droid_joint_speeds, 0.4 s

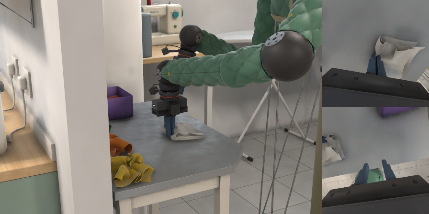R joints -9 20 -19 131 12 -99 18, 502 -184 101, 27 5 -96, 17 -98 0, 38. L joints 53 33 -91 104 54 -78 -4, 602 42 15, 0 0 -100, -98 -18 0, 2. Torso joints 892. Base. Camera 1019 1442 560, -25 -92 -30, -96 27 -2

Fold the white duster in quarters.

[0.00, 0.00, 0.00, 0.00, 0.00, 0.00, 0.00, 0.65, 0.01, 0.02, -0.01, 0.08, -0.05, -0.02, 0.07, 0.99, 0.001, 0.000, 0.000, 0.000]
